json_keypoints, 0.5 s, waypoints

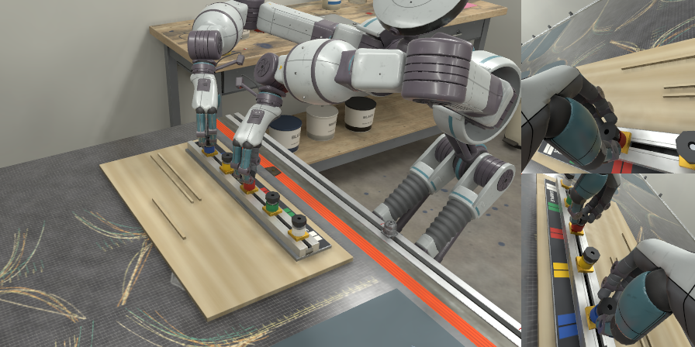R 690 -205 94, 1 3 -100, 58 81 3, 23, tips 21 36 153, 34 77 154, 9 81 154. L 691 12 92, 2 3 -100, -81 -58 -3, 24, tips 22 -36 153, 33 -81 154, 9 -81 154. Base. Camera 1296 1041 806, -45 -73 -52, -85 52 1
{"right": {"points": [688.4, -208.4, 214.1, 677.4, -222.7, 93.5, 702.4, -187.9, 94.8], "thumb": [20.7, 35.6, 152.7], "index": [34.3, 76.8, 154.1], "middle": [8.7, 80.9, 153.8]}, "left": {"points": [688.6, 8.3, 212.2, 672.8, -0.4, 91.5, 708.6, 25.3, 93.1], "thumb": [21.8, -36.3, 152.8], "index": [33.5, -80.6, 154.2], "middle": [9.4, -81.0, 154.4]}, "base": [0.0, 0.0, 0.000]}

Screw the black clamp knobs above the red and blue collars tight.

{"right": {"points": [686.4, -204.2, 214.3, 676.6, -207.1, 93.9, 704.2, -200.9, 94.9], "thumb": [24.6, 52.6, 148.7], "index": [32.9, 68.8, 151.6], "middle": [9.0, 73.7, 151.9]}, "left": {"points": [687.2, 15.1, 212.2, 676.7, 18.7, 91.8, 704.5, 9.6, 92.7], "thumb": [22.0, -52.7, 148.1], "index": [32.5, -73.6, 152.4], "middle": [9.0, -71.7, 151.3]}, "base": [0.1, -0.1, 0.000]}
